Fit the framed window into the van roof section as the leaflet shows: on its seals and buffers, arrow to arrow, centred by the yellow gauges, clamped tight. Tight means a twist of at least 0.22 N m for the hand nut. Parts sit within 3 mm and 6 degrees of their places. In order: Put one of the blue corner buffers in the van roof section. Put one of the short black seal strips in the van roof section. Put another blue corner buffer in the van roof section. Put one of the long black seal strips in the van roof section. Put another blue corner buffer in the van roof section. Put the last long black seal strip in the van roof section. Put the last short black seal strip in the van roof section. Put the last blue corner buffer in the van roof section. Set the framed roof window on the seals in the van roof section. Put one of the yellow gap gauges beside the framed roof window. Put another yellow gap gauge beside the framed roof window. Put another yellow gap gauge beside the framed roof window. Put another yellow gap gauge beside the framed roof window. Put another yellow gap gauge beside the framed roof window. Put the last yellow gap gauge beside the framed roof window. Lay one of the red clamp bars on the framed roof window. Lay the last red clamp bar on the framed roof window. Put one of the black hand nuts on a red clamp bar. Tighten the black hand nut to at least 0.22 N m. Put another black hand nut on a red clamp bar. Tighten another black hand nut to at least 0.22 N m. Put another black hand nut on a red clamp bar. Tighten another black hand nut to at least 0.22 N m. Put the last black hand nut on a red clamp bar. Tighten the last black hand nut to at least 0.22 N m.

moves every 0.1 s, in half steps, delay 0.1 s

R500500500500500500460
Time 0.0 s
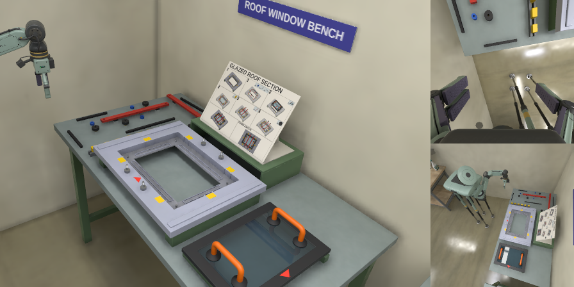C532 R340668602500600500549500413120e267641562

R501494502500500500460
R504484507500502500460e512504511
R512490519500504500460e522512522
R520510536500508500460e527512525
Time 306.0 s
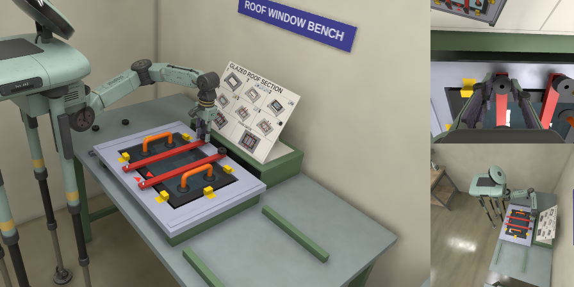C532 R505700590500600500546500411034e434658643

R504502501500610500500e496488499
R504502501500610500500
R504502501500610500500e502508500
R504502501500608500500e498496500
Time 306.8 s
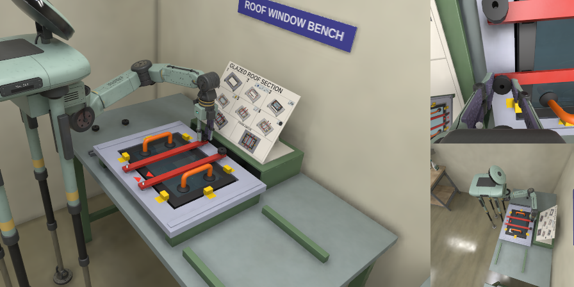C532 R505700590500600500404500472033e435658643

R502502499500610500500e496486499
R502502499500612500500
R502502499500610500500e502508500
R502502499500610500500e496488499
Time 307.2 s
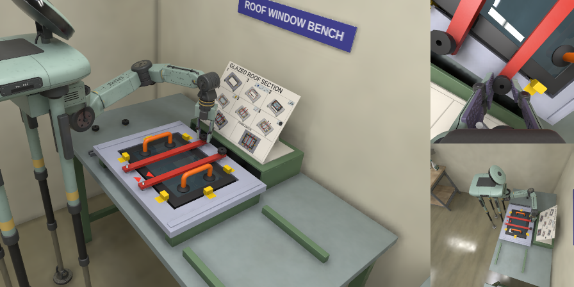C532 R505700590500600500410500543033e434658643

R502502499500608500500e498494500
R502502499500610500500
R500502498500608500500e500500500
R500502498500610500500e496486499
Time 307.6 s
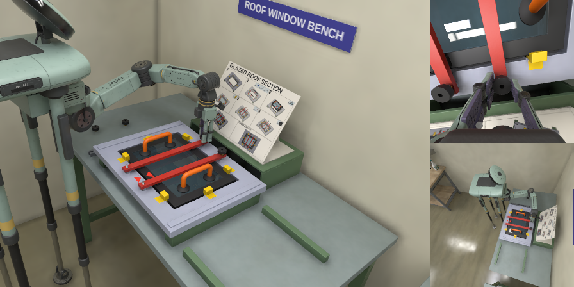C532 R505700590500600500481500598033e434657643

R500502498500608500500e500500500
R500502498500602500500
R500502500500564500500
hold
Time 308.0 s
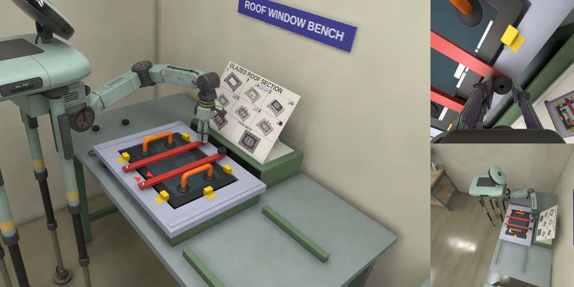C532 R505700590500600500548500588033e435659643

hold
hold
R500502500500454500510e496486499
R500502500500408500500
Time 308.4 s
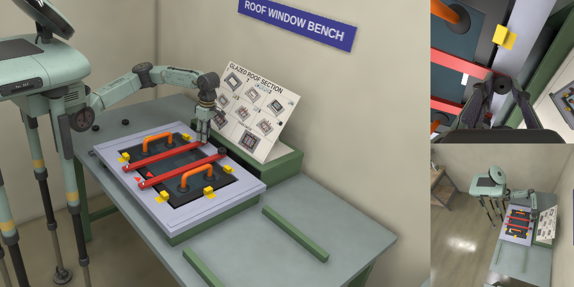C532 R505700590500600500536500593036e434658643

R500500500500392500500e494478499
R500500500500388500500e492474498
R500498500500390500500
R500500500498390500500e490474498
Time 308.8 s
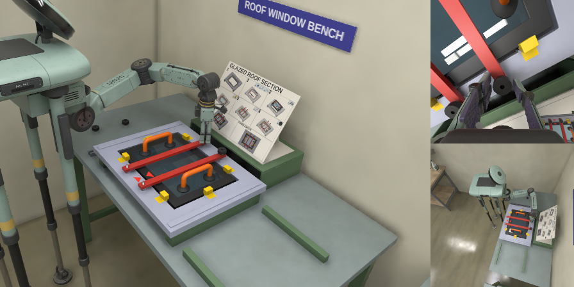C532 R505700590500600500457500590044e433654642

R500500500500388500500
R498500500500392500500e493474494
R500500498500392500500
R500500500500390500500
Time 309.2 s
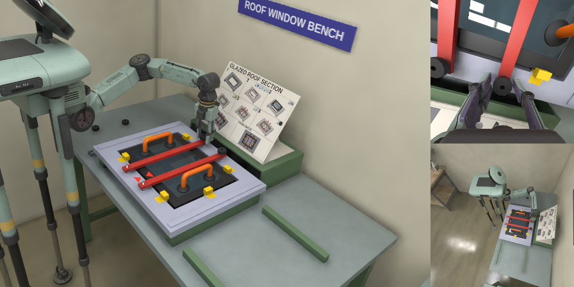C532 R505700590500600500408500539044e432648641

R502498500500388500500e498496500
R500500500500390500500
R500500500500390500500e500500500
R500500500500392500500
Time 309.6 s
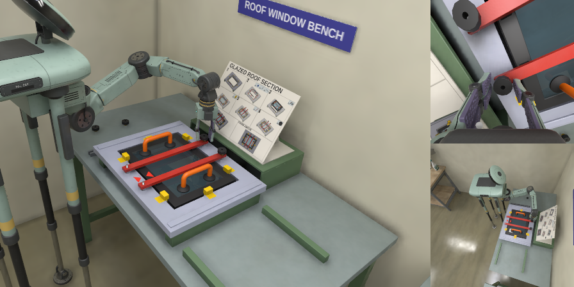C532 R505700590500600500415500448044e431647641

R500500500500392500500
R500500500500390500500e499506504
R500500500500388500500
R500502500500392500500
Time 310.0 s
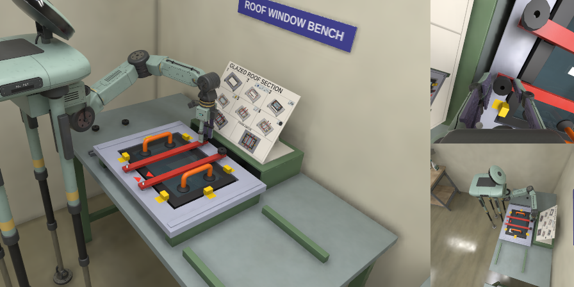C532 R505700590500600500470500404044e431647641

R500500500500390500500e500506502
R500498500500390500500
R500500500500392500500e501510504
R500500500500390500500
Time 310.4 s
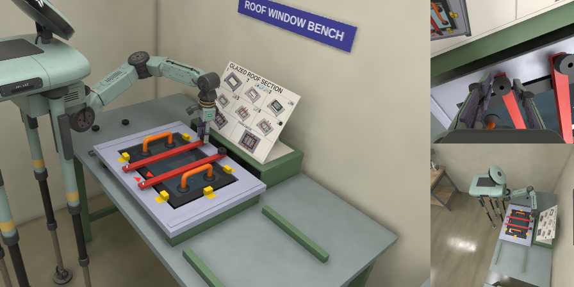C532 R506700590500600500550500414044e431647641

R500500500500388500500
R500500500500392500500e500504502
R500500500500392500500
R500502500500390500500
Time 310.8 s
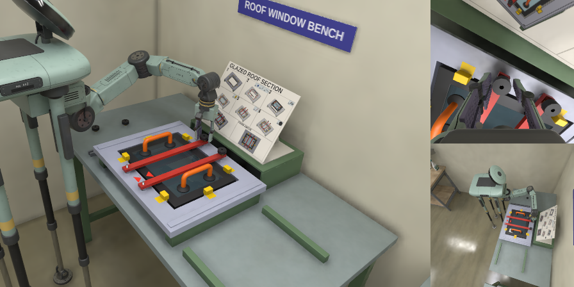C532 R505700590500600500598500480044e431647641

R500500500500392500500e491474494
R500500500500404500484
R500498500500484500500
R500500500500566500500e503516505
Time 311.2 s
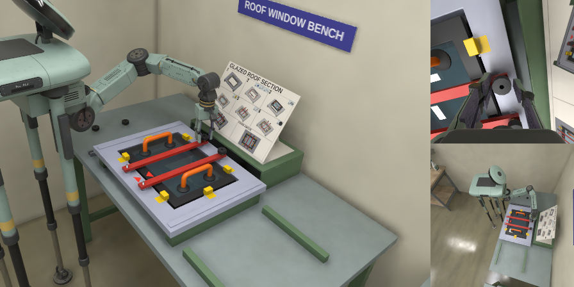C532 R505700590500600500590500543038e431644640

R500500500500604500500
R501502502500608500500e506526508
R501502502500612498500
R501502502500610498500
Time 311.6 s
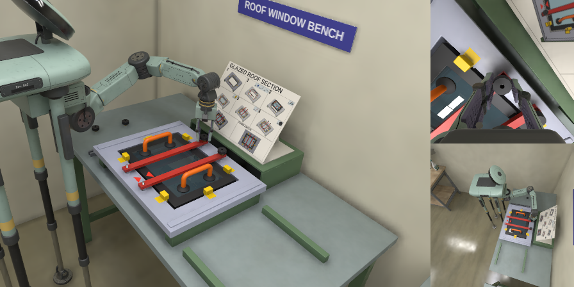C532 R505700590500600500597500474034e432649641

R501502502500610500490e507528506
R504502501500612500500
R504502501500610500500e505522503
R504502501500610500500
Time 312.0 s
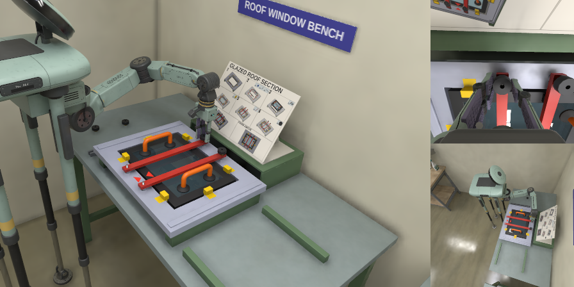C532 R505700590500600500546500411034e434655642

R504502501500610500500e506520501
R504502501500610500500
R504502501500610500500e498494500
R504502499500612500500e496486499
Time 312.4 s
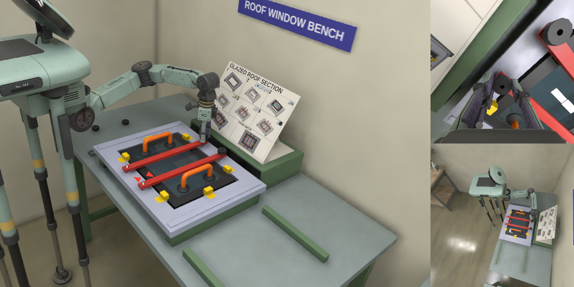C532 R505700590500600500465500406034e434657643

R504502499500610500500
R504502499500612500500e504510499
R502502499500610500500e499488498
R502502499500610500500e500494498
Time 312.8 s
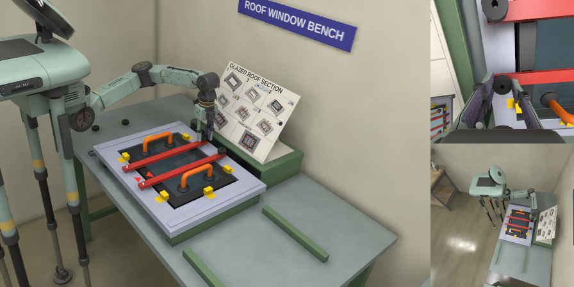C532 R505700590500600500408500462034e434657643

R502502499500612500500
R502502499500610500500e502500499
R502502499500610500500e496486499
R500502498500612500500e500500500
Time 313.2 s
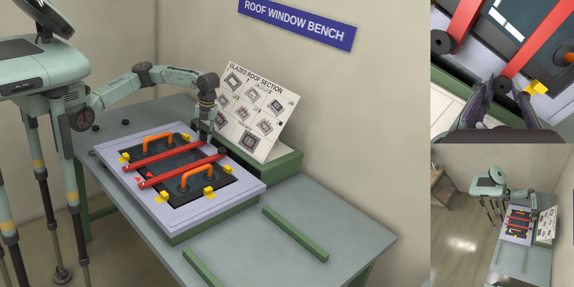C532 R505700590500600500414500552034e434657643

R500502498500612500500
R500502498500610500500e502500499
R500502498500608500500e497482497
R500502498500610500500
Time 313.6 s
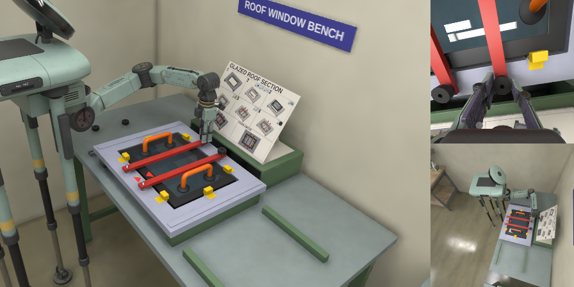C532 R505700590500600500471500596034e434657643

R500502500500610500500e506516499
R500502500500602500500
R500502500500562500500
R500502500500522500500
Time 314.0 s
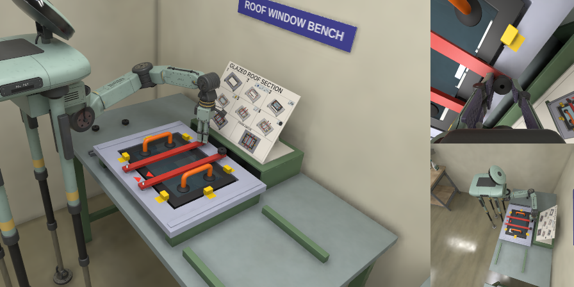C532 R505700590500600500547500588034e435661643

hold
hold
R500502500500454500510e496484499
R500502500500408500500
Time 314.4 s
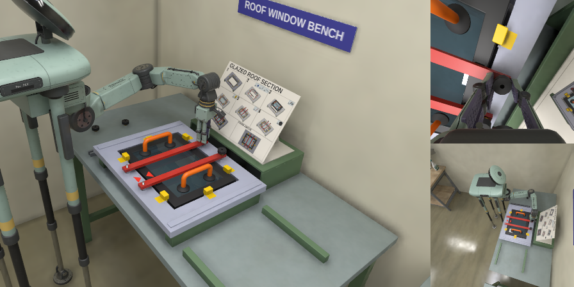C532 R505701590500600500545500589034e435659643

R500500502500390500500e494478499
R500498502500390500500
R500498500500390500500e494480499
R500500500500390500500e495476497
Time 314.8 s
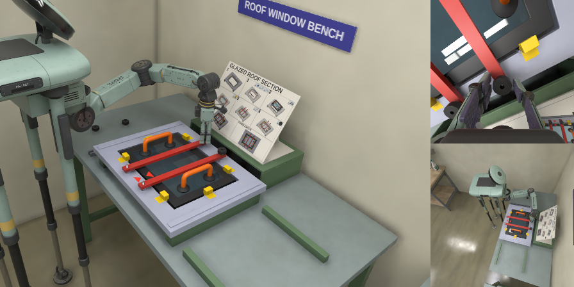C532 R505701590500600500466500594044e434655642

R500500500500388500500
R500500500500390500500e493474496
R500500500500390500500
R500500500500392500500e491472494
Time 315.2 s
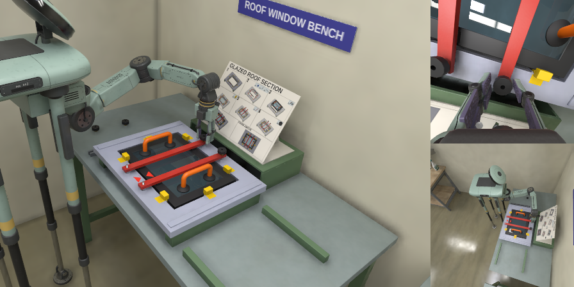C532 R505701590500600500404500528044e432650642

R500500500500392500500
R500498500500390500500e498494500
R500500500500392500500
R500502500500388500500
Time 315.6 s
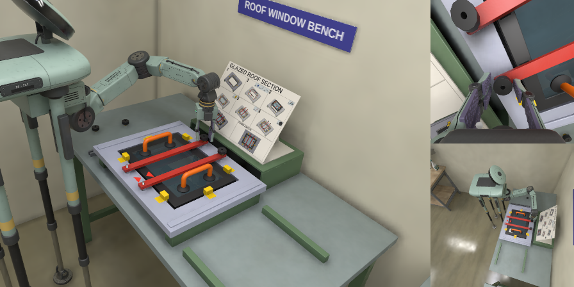C532 R505701590500600500414500449044e431647641

R500500500500388500500e500506502
R500498500498392500500
R500500500500392500500e500502500
R500500500500390500500
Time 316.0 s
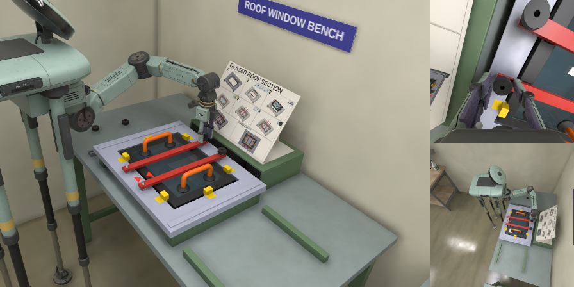C532 R506701590500600500471500404044e431647641

R500500498500392500500
R500500500500392500500e501506502
R500500500500390500500
R500502500500390500500e501508502
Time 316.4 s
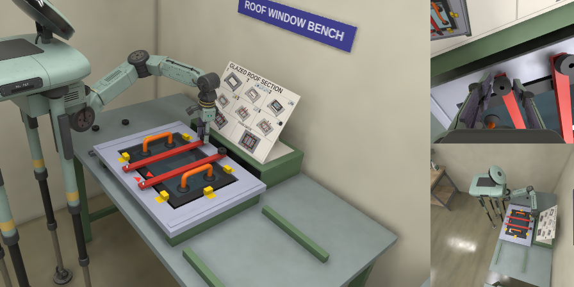C532 R505701590500600500550500414044e431647641

R500500500500390500500e501508502
R500500500500390500500
R500500500500390500500e498496500
R500500500500390500500e500504502
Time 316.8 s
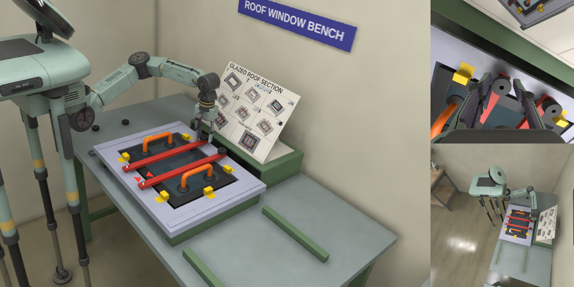C532 R505701590500600500599500490044e431647641

R500500500500390500500
R500500500500406500484e493478494
R500500500500484500500
R500498500500564500500
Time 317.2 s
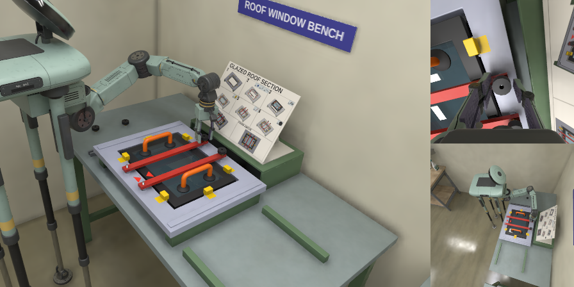C532 R505701590500600500588500547043e431645640

R500500500500604500500e506528508
R500500500500610500500
R500502500500610500500e507526506
R502502500500608500500
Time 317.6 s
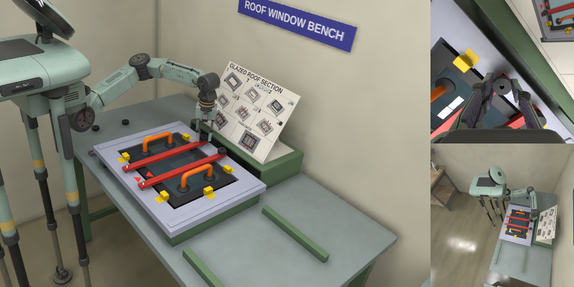C532 R505701590500600500596500473034e433651642

R502502500500608500490e505520503
R502502500500608500500
R502502500500610500500
R502502500500608500500e505524503
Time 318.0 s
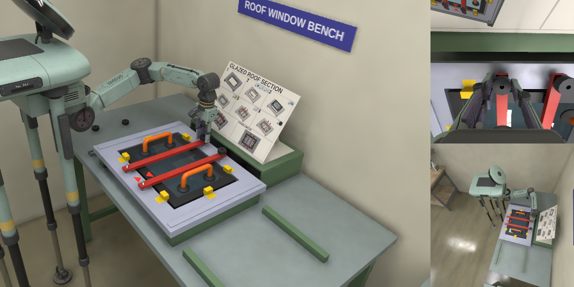C532 R505701590500600500545500411034e434657642

R502502500500608500500e504514501
R502502500500610500500e498492500
R502502500500610500500e496492501
R504502501500608500500e502508500
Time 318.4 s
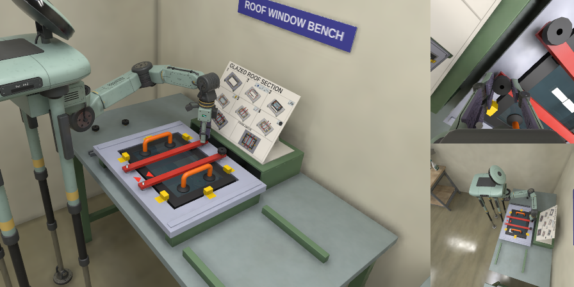C532 R505701590500600500457500410033e434657643

R504502501500612500500e502508500
R504502501500612500500e496488499
R504502501500608500500
R502502500500610500500e504508499
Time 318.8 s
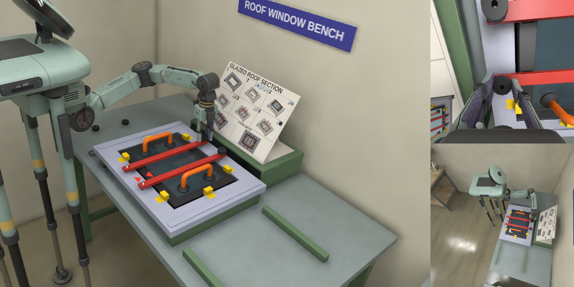C532 R505701590500600500407500462033e434658643

R502502499500610500500e500494498
R502502499500612500500e499488498
R502502499500612500500e502500499
R502502499500610500500
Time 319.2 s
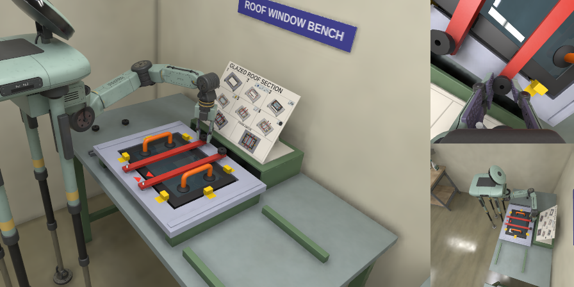C532 R505701590500600500410500543033e434657643

R502502499500610500500e502500499
R500500500500486500500e498498501
hold
hold
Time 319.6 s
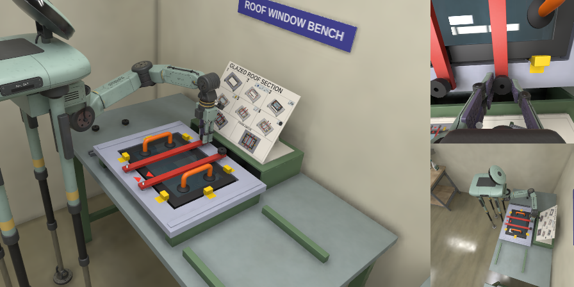C532 R505701590500600500424500564033e434658643

hold
hold
R499500498500512500500
R499500498500524500500
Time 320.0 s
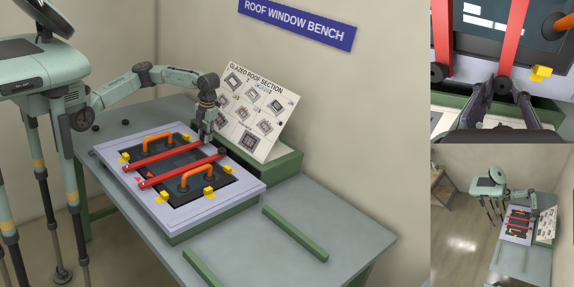C532 R505701590500600500423500564033e435659643

R499500498500518500500
hold
hold
R498500500500502500515
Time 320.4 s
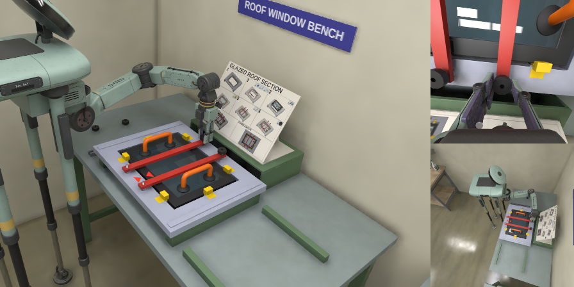C532 R505701590500600500430500571033e435659643

hold
hold
hold
hold
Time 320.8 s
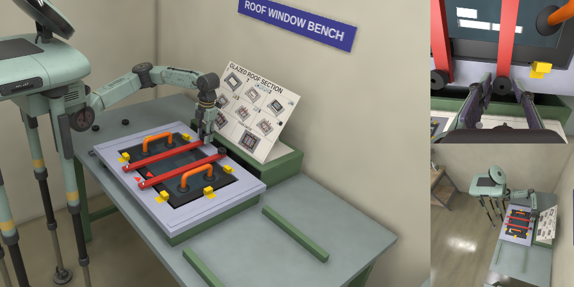C532 R505701590500600500430500572049e435659643

hold
R500498500
R500486500
R498470500
R488456505500496500500e485464501
